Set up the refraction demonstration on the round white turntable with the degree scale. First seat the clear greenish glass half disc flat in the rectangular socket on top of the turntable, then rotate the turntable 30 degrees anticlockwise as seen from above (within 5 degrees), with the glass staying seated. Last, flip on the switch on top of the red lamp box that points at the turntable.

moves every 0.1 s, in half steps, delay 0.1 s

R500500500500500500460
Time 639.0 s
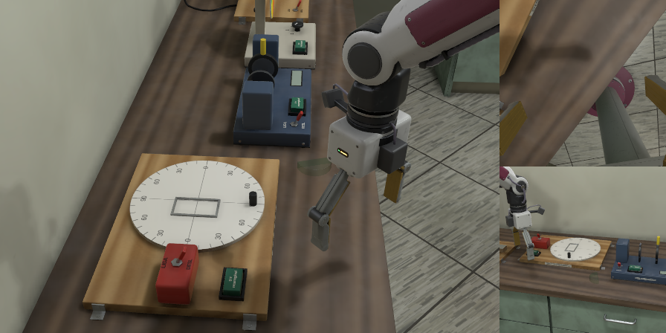C538 R536646405500600500577500564144

R498504516502494502460
R495508545505484505460
R493514577509472509500
R492518602512462513460
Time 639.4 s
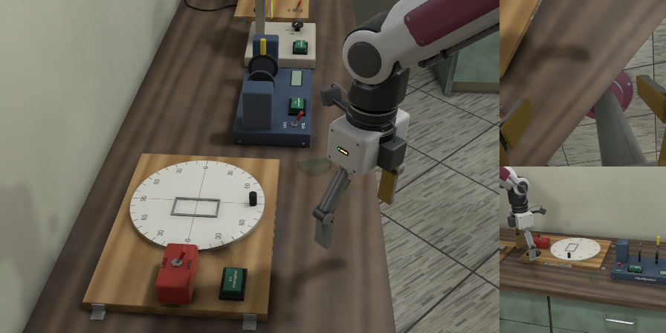C538 R536646407499600501575500566129

R490522616514456514460
R489524622514452516460
R489524626514452518460
R489524626512452519500
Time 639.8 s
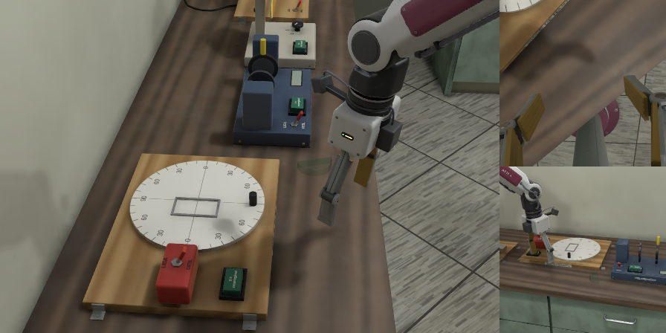C538 R534650425490599506556501583100

R490524628513452521469
R490524628511452521500
R490524628509452521500
R489524626509452521500
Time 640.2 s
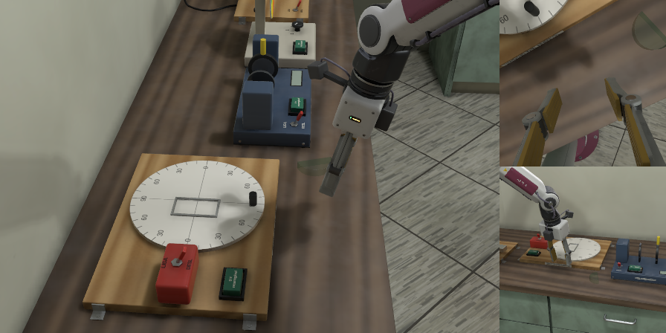C538 R533654445478597507534501594060

R489522626507452521500
R489520624505452522500
R490518616503454522500
R490514602502460520500
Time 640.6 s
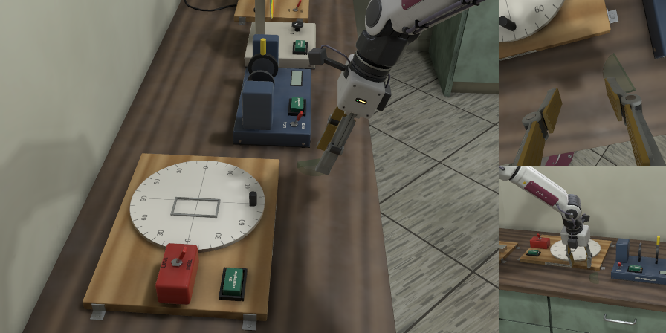C538 R531657464467594502509501600060

R493508575502470516500
R496504547
hold
hold
